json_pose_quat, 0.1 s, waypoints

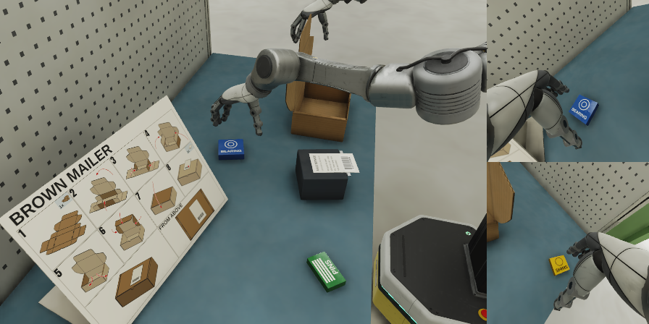R 705 -323 988, -2 -2 -100, 96 30 -2, 102, tips 9 -9 133, 24 108 136, 6 111 135, -11 112 131. L 805 286 969, -1 -7 -100, -98 21 0, 102, tips 9 9 133, 24 -107 136, 6 -112 135, -11 -112 132. Base. Camera 556 1108 1540, 22 -74 -63, -96 -28 0
{"right": {"position": [0.705, -0.323, 0.988], "rotation": [0.002, -0.593, -0.805, 0.012], "gripper": 0.102, "thumb": [0.009, -0.009, 0.133], "index": [0.024, 0.108, 0.136], "middle": [0.006, 0.111, 0.135], "ring": [-0.011, 0.112, 0.131]}, "left": {"position": [0.805, 0.286, 0.969], "rotation": [0.025, 0.626, -0.779, 0.022], "gripper": 0.102, "thumb": [0.009, 0.009, 0.133], "index": [0.024, -0.107, 0.136], "middle": [0.006, -0.112, 0.135], "ring": [-0.011, -0.112, 0.132]}, "base": [0.000, 0.000, 0.000]}

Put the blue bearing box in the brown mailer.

{"right": {"position": [0.749, -0.324, 0.971], "rotation": [-0.003, -0.713, -0.701, 0.009], "thumb": [0.009, -0.008, 0.133], "index": [0.024, 0.110, 0.135], "middle": [0.006, 0.112, 0.135]}, "left": {"position": [0.837, 0.272, 0.956], "rotation": [0.021, 0.741, -0.670, 0.031], "gripper": 0.103, "index": [0.025, -0.111, 0.135], "ring": [-0.011, -0.113, 0.132]}}
